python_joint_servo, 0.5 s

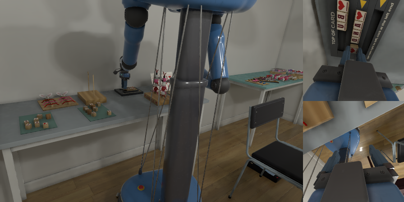R joints 0 -35 142 0 -107 0, 220 -216 93, 0 0 -100, 0 -100 0, 94. L joints -7 37 54 0 -91 -71, 640 146 52, 0 0 -100, -98 -21 0, 23. Torso joints 692. Base. Camera -927 495 512, 88 -34 -34, -34 -94 6
right.servo_j([0.002, -0.603, 2.477, 0.002, -1.873, -0.002])
right.gripper.move(0.094)
left.servo_j([-0.124, 0.645, 0.936, -0.001, -1.586, -1.233])
left.gripper.move(0.023)
torso.move(0.692)
base.move(0.000, 0.000, 0.000)

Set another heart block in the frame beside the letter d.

left.servo_j([-0.131, 0.660, 0.854, -0.001, -1.517, -1.226])
left.gripper.move(0.017)
